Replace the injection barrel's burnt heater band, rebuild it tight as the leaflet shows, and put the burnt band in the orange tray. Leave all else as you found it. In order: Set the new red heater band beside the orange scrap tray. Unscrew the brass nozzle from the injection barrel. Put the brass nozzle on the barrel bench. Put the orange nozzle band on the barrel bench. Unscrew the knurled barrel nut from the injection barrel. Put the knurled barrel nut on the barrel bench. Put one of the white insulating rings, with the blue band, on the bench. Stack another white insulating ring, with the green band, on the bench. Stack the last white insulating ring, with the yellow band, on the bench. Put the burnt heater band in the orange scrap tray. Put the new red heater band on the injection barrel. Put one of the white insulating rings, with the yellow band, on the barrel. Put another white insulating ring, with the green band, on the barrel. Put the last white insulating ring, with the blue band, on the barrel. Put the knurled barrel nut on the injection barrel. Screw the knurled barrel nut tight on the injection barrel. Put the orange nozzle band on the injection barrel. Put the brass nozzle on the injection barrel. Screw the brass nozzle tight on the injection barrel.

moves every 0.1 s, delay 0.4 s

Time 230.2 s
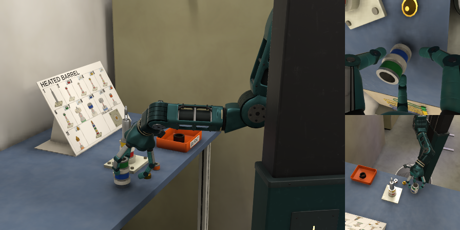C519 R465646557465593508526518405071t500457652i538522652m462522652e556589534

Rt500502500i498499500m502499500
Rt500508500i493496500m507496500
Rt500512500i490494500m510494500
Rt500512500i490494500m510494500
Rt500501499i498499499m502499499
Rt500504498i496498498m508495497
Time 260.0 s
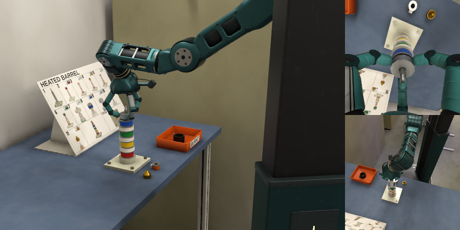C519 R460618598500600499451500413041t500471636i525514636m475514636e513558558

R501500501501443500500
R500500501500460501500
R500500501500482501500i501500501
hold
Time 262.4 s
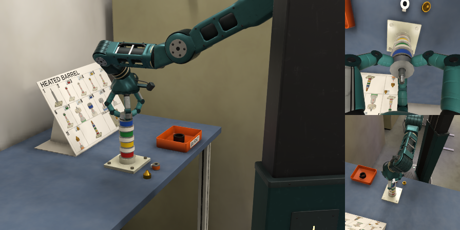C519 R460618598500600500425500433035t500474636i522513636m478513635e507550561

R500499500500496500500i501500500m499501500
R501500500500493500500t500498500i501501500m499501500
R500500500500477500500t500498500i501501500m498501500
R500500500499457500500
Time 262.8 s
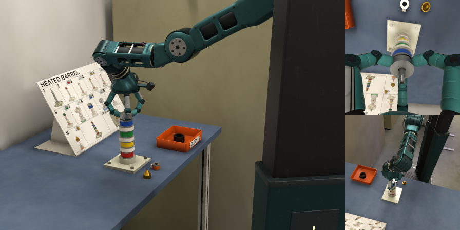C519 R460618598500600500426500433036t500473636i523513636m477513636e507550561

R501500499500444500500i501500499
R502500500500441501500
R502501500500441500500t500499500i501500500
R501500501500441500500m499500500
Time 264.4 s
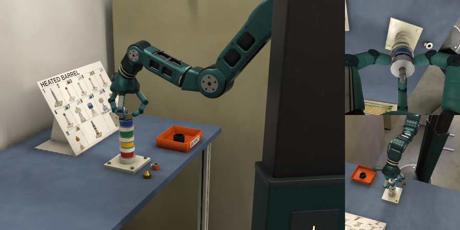C519 R460618598500600500578500437043t500470636i526515636m474515636e531575557

R501501499500527500500t500501498i497498498m503499498
R501501499500546500500t500503497i493496496m506496496
R500501499500557500500t500506496i490495494m509495494
R500500499500559499500t500507496i490494494m510494494
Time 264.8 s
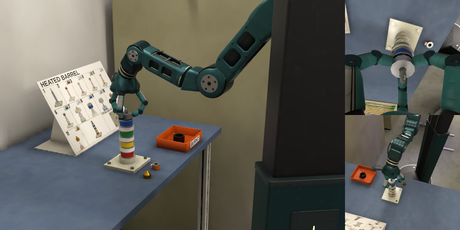C519 R460618599500600500574500433037t500474637i524514636m477514636e530574557

R500500499500559499500t500507497
R499500499500559499500m509495495
R499500500500557500500
R499500500500554500500
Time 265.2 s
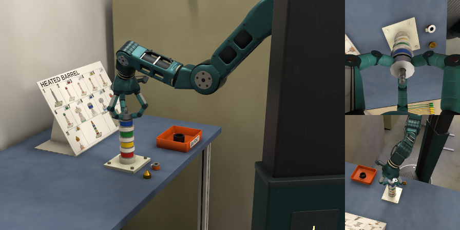C519 R460618598499600499520499402035t500474635i522513635m478513635e525571555

R500499500500538499500
R500499500500517499500
Rt500506497i492495495m508495496
Rt500504498i493496497m506496497
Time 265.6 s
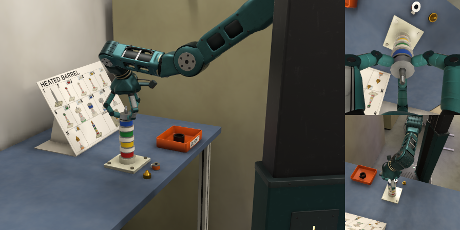C519 R460618598499600500443499418035t500474635i523513635m478513635e513559558

Ri494496497
R500500500500499500500t500502499i497498499m503498499
R500500500500498500500t500499500i501500500m500500499
R500500500500496500500m499500500
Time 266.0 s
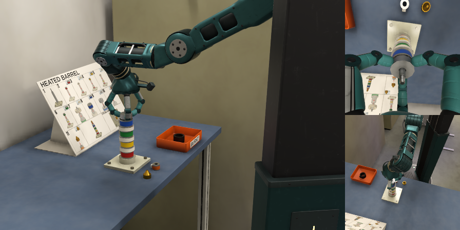C519 R460618598500600500425500434035t500474635i522513635m478513635e508550561

R500500500500493500500t500498500i501501500m499501500
R499500500500477500500t500498500i502501500m498501500
R499500500499457500500t500498500
R501500499500444500500m499500500
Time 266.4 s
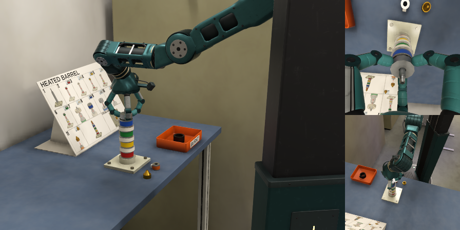C519 R460618598500600500426500432037t500473636i523514636m477513635e508551561

R502500499500441500500t500499500
R502500500500441500500
R501500501500441500500m499500500
R501500501500441501500
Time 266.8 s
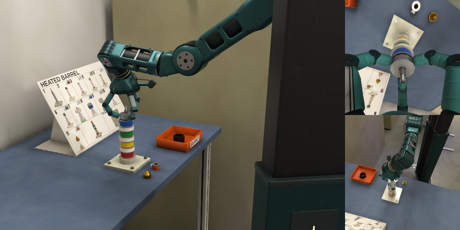C519 R460618598500600499460499408042t500471636i525515636m475514636e513558558

R500501501500443501500t500500501m499500501
R500500501501460501500
hold
Ri501500500
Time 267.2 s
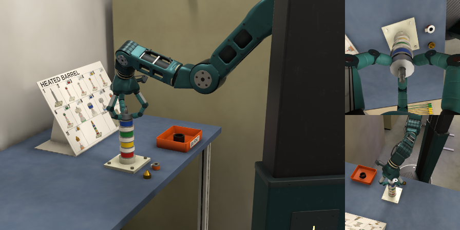C519 R460618598501600499542499409043t500470636i525515636m475515636e525571555

R500500500499500500500
hold
R501500500500500500500
R501500500
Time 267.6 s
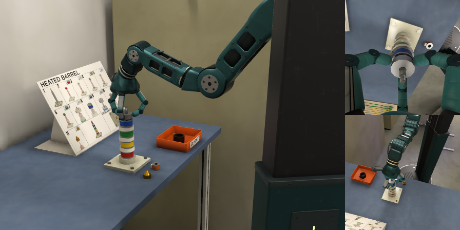C519 R460618598500600500578500437043t500470637i526515636m474515636e531575556

Rt500502500i499499501m501499500
R500500500500501500500t500506500i496498501m504497500
R500500500500502500500i496498500
R500500500500504500500t500500499i498499500m502499500
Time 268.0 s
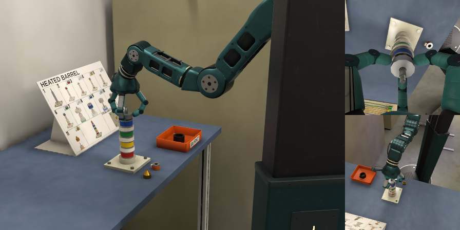C519 R460618598500600500578500437044t500470637i526515636m474515636e531575557

R501501500500507500500t500502498i497498498m503498498
R501501499500523500500t500505496i492496495m507496495
R501500499499543499500t500508496i489494493m511494493
R500500499500556500500m510494494
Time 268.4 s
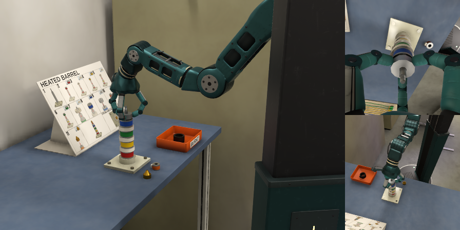C519 R460618599500600500576500436038t500473637i524514637m477513637e531575557

R500499499500559500500i491495495
R500499499501559500500
R499499500500559499500
R499499500500558499500
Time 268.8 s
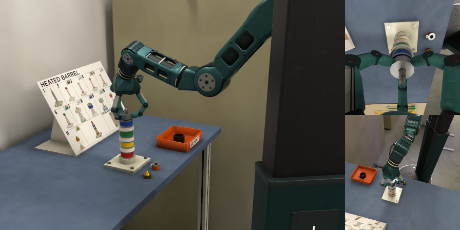C519 R460618598500600499544499410035t500474636i522513636m478513635e528573556

R499500500500555500500
R500499500500541500500
R500499500500520500500
hold
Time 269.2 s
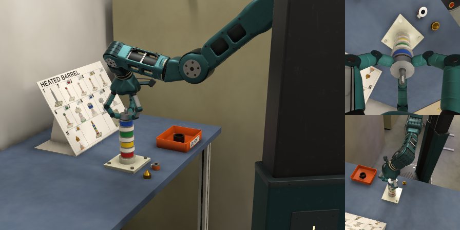C519 R460618598500600500463499407035t500474636i522513636m478513635e517564557

hold
R500499500500499500500t500505498i494496497m507496497
R500499500500498500500t500501499i498499499m502499499
R500499500500496500500t500499500i501500500m499500500
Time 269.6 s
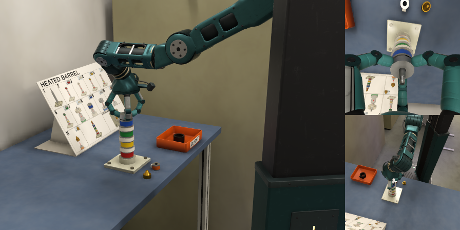C519 R460618598500600500425500434035t500474636i522513636m478513635e508551561

R500499500500490500500t500498500i501501500
R499500500500472500500t500498500i502501500m499501500
R500501500499454500500t500498500m498501500
R501501499500444500500m498501500
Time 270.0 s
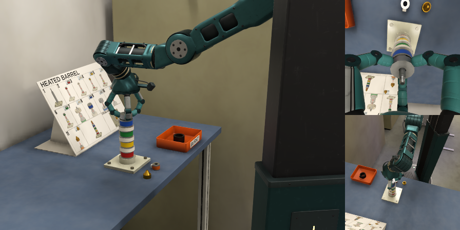C519 R460618598500600500426500432036t500473636i523513636m477513636e508551561

R502500500500441500500i501501500
R502500500501441500500
R501500501500441500500
R501500500500441500500
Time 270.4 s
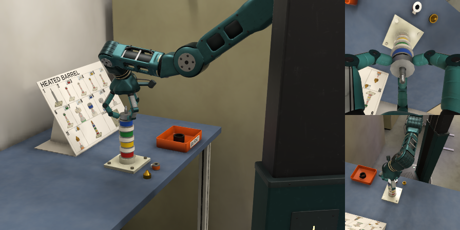C519 R460618598500600499464499407041t500471636i525514636m475514636e513559558

R500500501500445501500
R500500501500464501500m499500500
Ri501500500
hold
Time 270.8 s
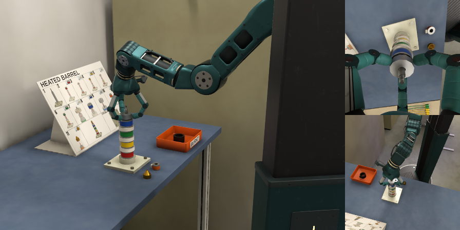C519 R460618598501600499545499411043t500470636i525515636m475515636e525572555

hold
hold
R501500500500501500500t500503500i498499500m502499500
R501500500500503500500t500505500i496498500m504498500
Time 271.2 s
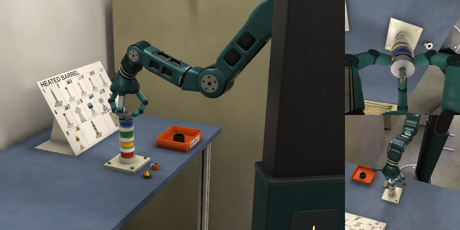C519 R460618598500600500578500437043t500470636i526515636m474515636e531574557

R501500500500505500500t500505500
R500500500500509500500t500499500i496498500m504498500
R501501499500527500500t500502498i497498498m503498498
R501501499500546499500t500505497i493496496m507496496
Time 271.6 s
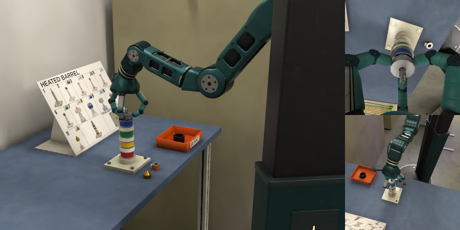C519 R460618598500600500577500436041t500471636i525515636m475515636e531575557

R500500500500557500500t500507497m507496496
R500500500500559500500t500507497i493496496m508495496
R500500500501559499500t500507497i492495495m509495495
R499500500500559499500i491495495
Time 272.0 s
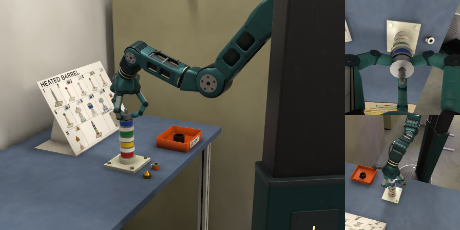C519 R460618598500600499558500418037t500472636i522513636m477513636e529574556

R500499500500556499500t500507497m509494495
R499500500500552500500
R500499500500537500500
R500499500500518500500
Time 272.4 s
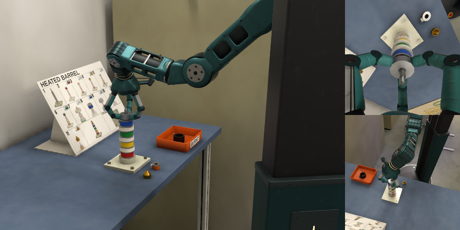C519 R460618598500600500479500402035t500473636i522513636m478513635e520567556

Ri492495495m508494495
Rt500505498i495496497m505496497
Rm505496497
Ri495496497m505496497
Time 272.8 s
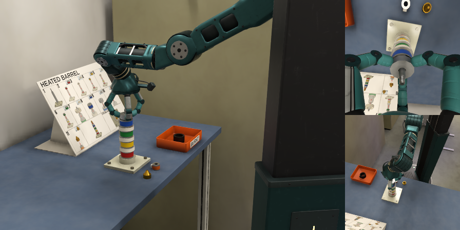C519 R460618598500600500426500433035t500473636i522513636m478513635e508551561

Rt500503499i497498498m504497498
R500499500500499500500t500501500i499499500m501499500
R500500500500497500500t500499500i501500500m499500500
R500500500500495500500t500499500i501501500m499501500
R500500500500487500500t500498499i502501499m498501499
R500500500500469500500t500498499
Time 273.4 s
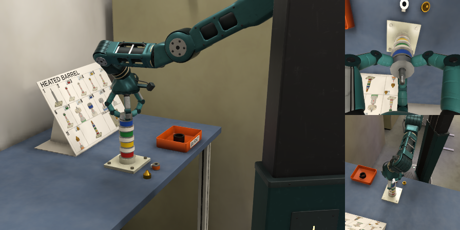C519 R460618598500600500425500434036t500473636i522513636m478513636e507550561

R500501500500451500500m499501500
R501501500500443500500t500499500i501501500
R502500500500441500500
R502499500500441501500
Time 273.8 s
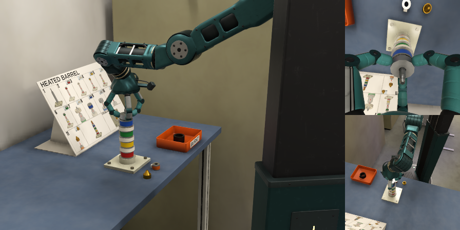C519 R460618598500600500431500427040t500471636i524514636m476514636e509552560

R501500500500441501500i501500501
R501500501500441501500t500500501m499501501
R500500501501448501500
R500500501501469501500
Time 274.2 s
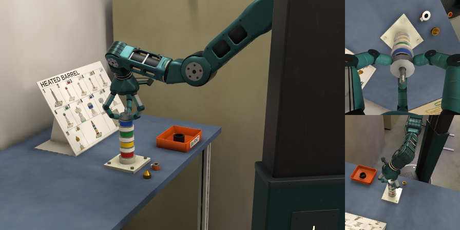C519 R460618598500600499499499400043t500470636i525515636m475515636e520567556

R500500500500489500500
R500500500
hold
Rt500505500i497498500m504498500
